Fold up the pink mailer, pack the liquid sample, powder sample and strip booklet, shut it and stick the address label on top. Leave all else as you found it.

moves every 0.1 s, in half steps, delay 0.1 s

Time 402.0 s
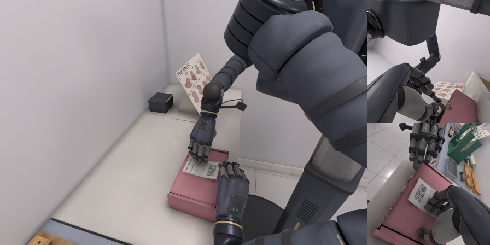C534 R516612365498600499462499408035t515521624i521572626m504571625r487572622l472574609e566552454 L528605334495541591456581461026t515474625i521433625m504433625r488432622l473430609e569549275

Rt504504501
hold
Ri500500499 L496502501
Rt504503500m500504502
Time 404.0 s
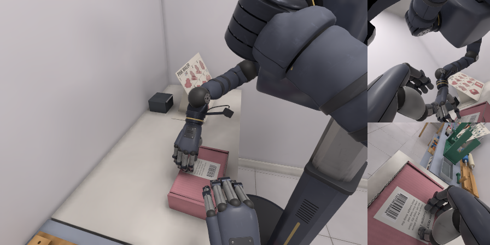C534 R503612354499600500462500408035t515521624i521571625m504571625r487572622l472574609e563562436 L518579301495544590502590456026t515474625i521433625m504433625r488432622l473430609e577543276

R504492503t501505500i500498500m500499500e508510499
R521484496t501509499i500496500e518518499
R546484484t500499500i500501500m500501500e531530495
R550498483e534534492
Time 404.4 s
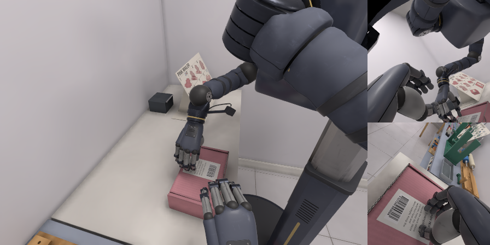C534 R507610353500600500462500408028t516527624i521568625m504570625r487572622l472574609e567566435 L518579301495544590503590456026t515474625i521433625m504433625r488432622l473430609e577543276

R530514489t499495501e526526488
R511524496e519520487
R500526500e517518485
R500520502e512514488
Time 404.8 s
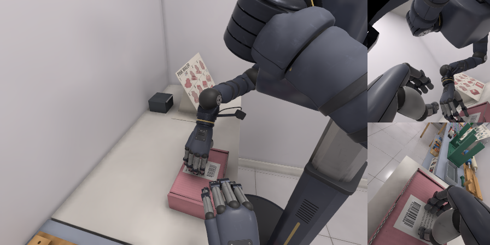C534 R511612351499600500461500408036t515521624i521571625m504572625r487572622l472574609e572571432 L518579301495544590502590456026t515474625i521433625m504433625r488432622l473430609e577543276

hold
R502508502t500502500
R502490502m500500501
R519482495
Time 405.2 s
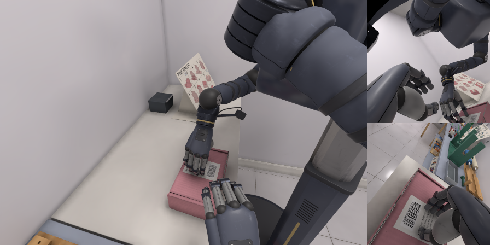C534 R512612351500600501462501408035t515522624i521571625m504572625r487572622l472574609e572571432 L518580301495544590502590457026t515474625i521433625m504433625r488432622l473430609e577543276

R546482484
R550498483
R530514489e524518492
R511524494e521518487
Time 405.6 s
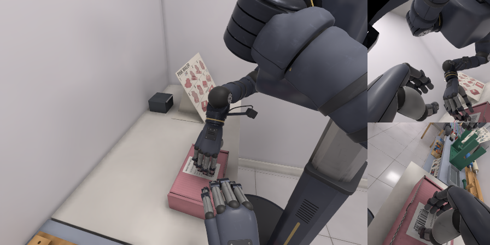C534 R520611349499600500462500408034t515523624i521571625m504572626r487572622l472574609e577574432 L518579301495544590502590456026t515474625i521433625m504433625r488432622l473430609e577543276

R500526498
R500520500
Rm500501500
R501504504
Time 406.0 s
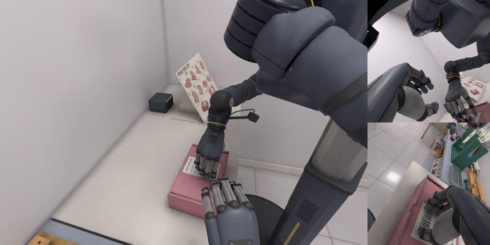C534 R520612348499600500462500408034t515522624i521571625m504571625r487572622l472574609e578575431 L518579301495544590502590456026t515474625i521433625m504433625r488432622l473430609e577543276

R499482504m500501500
R498458512498502500500
R500440524498506502500t500499500
R503448551495510503500
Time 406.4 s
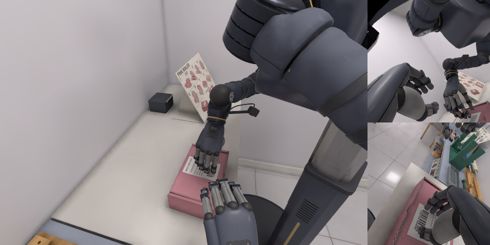C534 R520605351499600500460499409034t515523624i521571625m504572625r487572622l472574609e577574434 L518580301495544590502590457026t515474625i521433625m504433625r488432622l473430609e577543276

R502462580493514505500e527482574
R499470595491518504500e537474590
R498470599491520504500
R500470600491518504500
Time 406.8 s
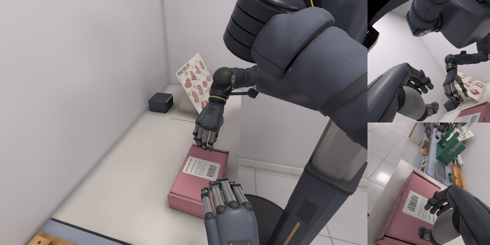C534 R520597369495600494449492415035t515522624i521571625m504572625r487572622l472574609e585570450 L518579301495544590502590456026t515474625i521433625m504433625r488432622l473430609e577543276

R501470598491518504500
R501472596491518504500
R501474598491518504500
R501480573493514505500
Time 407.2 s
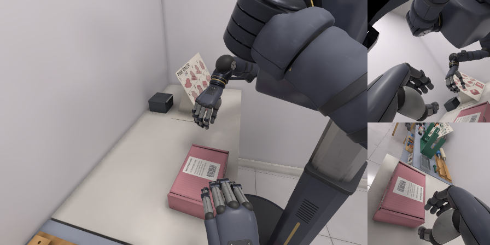C534 R520591390490599488438484423035t515522624i521571625m504572625r487572622l472574609e599566463 L518579301495544590502590457026t515474625i521433625m504433625r488432622l473430609e577543276

R500490533
hold
hold
hold
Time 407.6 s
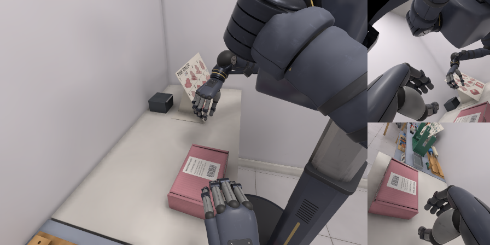C534 R520589394488598487436482425035t515522624i521571625m504572625r487572622l472574609e602565465 L518579301495544590502590457026t515474625i521433625m504433625r488432622l473430609e577543276

hold
hold
L504500503
hold
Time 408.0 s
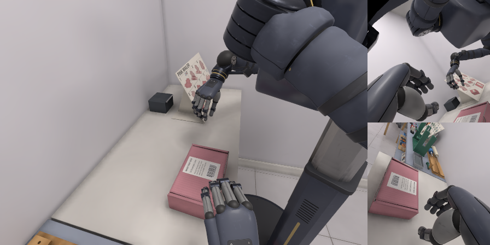C534 R520589395488598487436482425035t515522624i521571625m504572625r487572622l472574609e602565465 L518579302495544590502590456026t515474625i521433625m504433625r488432622l473430609e577543276

L502500500
hold
hold
hold
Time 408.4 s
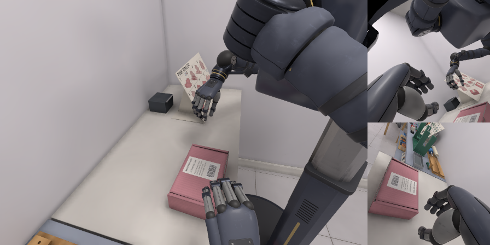C534 R520589395488598487436482425035t515522624i521571625m504572625r487572622l472574609e602565465 L518579302495544590502590456026t515474625i521433625m504433625r488432622l473430609e577543277

hold
hold
hold
hold
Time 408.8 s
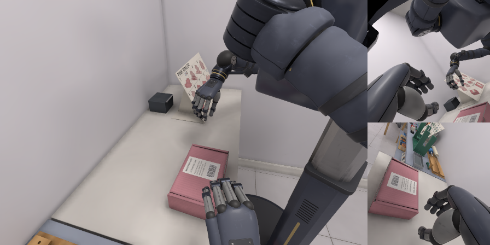C534 R520589394488598487436482425035t515522624i521571625m504572625r487572622l472574609e602565465 L518579302495544590502590456026t515474625i521433625m504433625r488432622l473430609e577543277

done
